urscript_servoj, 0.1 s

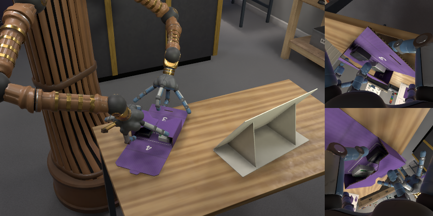R joints 64 70 -112 106 97 -59 -68, 550 -166 79, -14 55 -82, -21 80 57, 72, tips 0 -46 179, 146 0 157, 0 46 179, -146 0 158. L joints 71 53 -118 118 59 -52 -23, 522 58 38, 16 -59 -80, -20 77 -61, 62, tips 0 41 172, 146 0 157, 0 -41 172, -146 0 157. Torso joints 400. Base. Camera 1301 -1022 1010, -47 66 -59, 82 58 0
servoj([1.1095, 1.2251, -1.9493, 1.8463, 1.6939, -1.0304, -1.1948]) # right
rq_move(160) # right
set_thumb([0.000, -0.046, 0.179]) # right
set_index([0.146, 0.000, 0.157]) # right
set_middle([0.000, 0.046, 0.179]) # right
set_ring([-0.146, 0.000, 0.158]) # right
servoj([1.2311, 0.9304, -2.0541, 2.0528, 1.0220, -0.8990, -0.3939]) # left
rq_move(174) # left
set_thumb([0.000, 0.041, 0.172]) # left
set_index([0.146, 0.000, 0.157]) # left
set_middle([0.000, -0.041, 0.172]) # left
set_ring([-0.146, 0.000, 0.157]) # left
set_torso([0.400])
set_base([0.000, 0.000, 0.0000])

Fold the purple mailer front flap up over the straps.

servoj([1.1362, 1.1755, -1.9566, 1.7931, 1.7325, -1.0404, -1.2888]) # right
rq_move(161) # right
set_index([0.146, 0.000, 0.158]) # right
set_middle([0.000, 0.045, 0.178]) # right
set_ring([-0.146, 0.000, 0.157]) # right
servoj([1.2287, 0.9306, -2.0526, 2.0511, 1.0228, -0.9005, -0.3934]) # left
rq_move(175) # left
set_thumb([0.000, 0.040, 0.172]) # left
set_index([0.145, 0.000, 0.158]) # left
set_ring([-0.145, 0.000, 0.158]) # left
set_base([0.000, 0.000, 0.0003])
